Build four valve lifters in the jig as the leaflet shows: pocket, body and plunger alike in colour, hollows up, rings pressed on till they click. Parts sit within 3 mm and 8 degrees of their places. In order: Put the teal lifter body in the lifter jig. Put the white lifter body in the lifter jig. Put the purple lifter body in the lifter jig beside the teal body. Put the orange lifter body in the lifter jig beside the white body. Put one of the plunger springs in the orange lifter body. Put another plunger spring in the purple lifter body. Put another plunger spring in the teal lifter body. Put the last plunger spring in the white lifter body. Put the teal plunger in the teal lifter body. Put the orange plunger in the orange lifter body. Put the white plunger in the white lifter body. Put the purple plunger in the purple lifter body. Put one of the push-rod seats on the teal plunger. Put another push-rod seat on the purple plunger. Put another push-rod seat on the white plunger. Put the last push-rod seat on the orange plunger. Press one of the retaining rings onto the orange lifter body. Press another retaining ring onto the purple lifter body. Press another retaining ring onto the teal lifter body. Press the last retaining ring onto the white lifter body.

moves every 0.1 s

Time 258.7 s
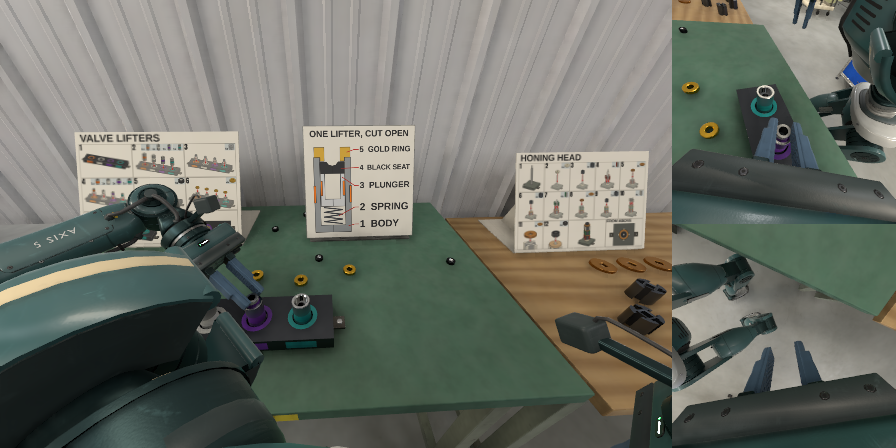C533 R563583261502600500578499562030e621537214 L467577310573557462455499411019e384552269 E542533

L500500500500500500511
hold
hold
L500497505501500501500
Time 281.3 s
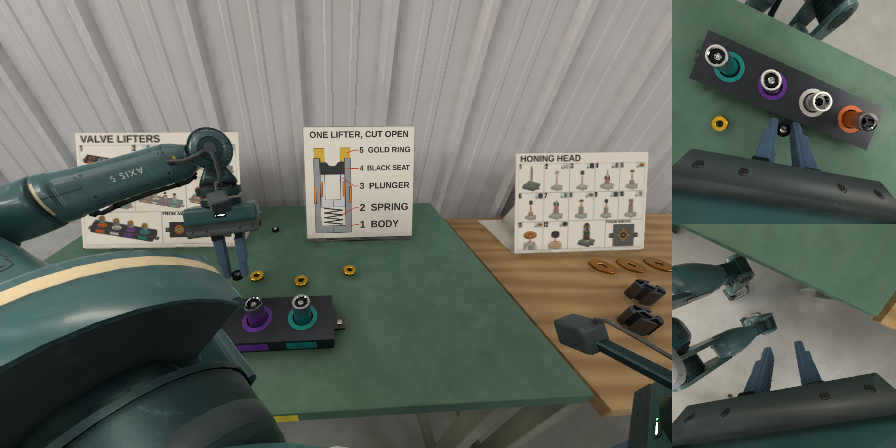C533 R563583260502600500578499562030e621537214 L452577321508594466403500478018e389540299 E542533

L469487472e486477449
L476489478e493475457
L487493488
hold
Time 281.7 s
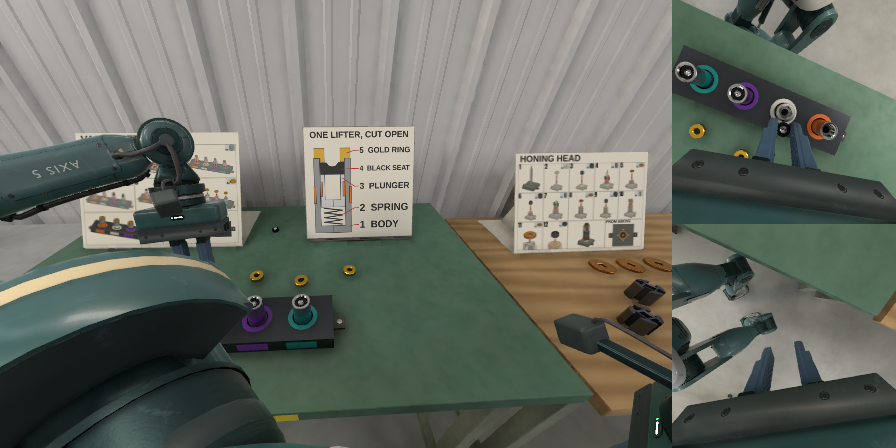C533 R563583261502600500578498562030e621537214 L444573314507594466403500478018e385532282 E542533

L499500500
hold
hold
L501502495e500496495
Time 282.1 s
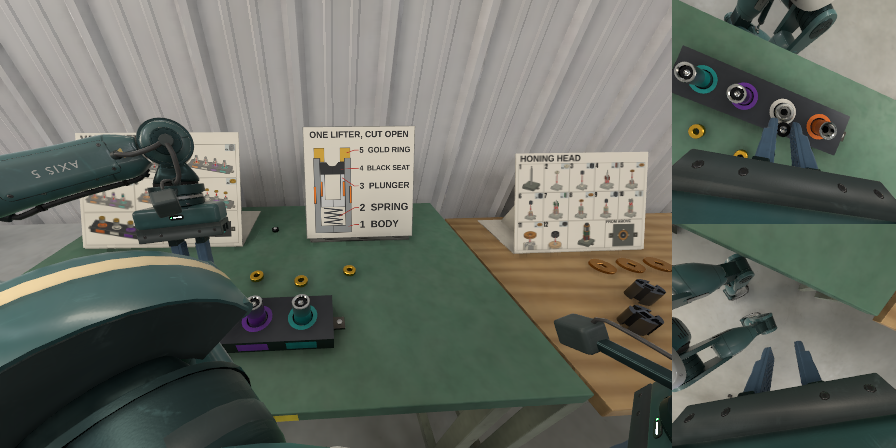C533 R563583261502600500578499562030e621537214 L444573313507594466402500478018e385532281 E542533

L502503490e500492490
L503505488e500491489
L503507489500499500500e501492490
L501508493e501495493
